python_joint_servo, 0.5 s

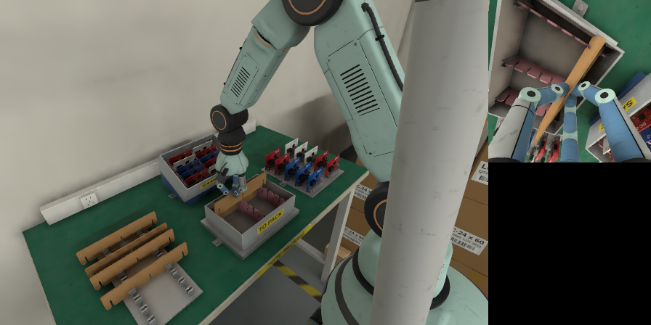R joints -3 20 118 -1 33 5, 400 18 107, -1 0 -100, 100 -3 -1, 0, tips 0 -9 146, 6 4 145, -4 4 146. Torso joints 256. Base. Camera -73 442 627, 59 -59 -54, -71 -70 -1
arm.servo_j([-0.045, 0.352, 2.066, -0.020, 0.580, 0.090])
arm.gripper.move(0.000)
arm.move_thumb(0.000, -0.009, 0.146)
arm.move_index(0.006, 0.004, 0.145)
arm.move_middle(-0.004, 0.004, 0.146)
torso.move(0.256)
base.move(0.000, 0.000, 0.000)

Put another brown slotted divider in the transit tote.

arm.servo_j([-0.044, 0.404, 2.069, -0.020, 0.525, 0.097])
arm.gripper.move(0.029)
arm.move_thumb(0.000, 0.016, 0.130)
arm.move_index(-0.023, -0.014, 0.120)
arm.move_middle(0.023, -0.013, 0.120)
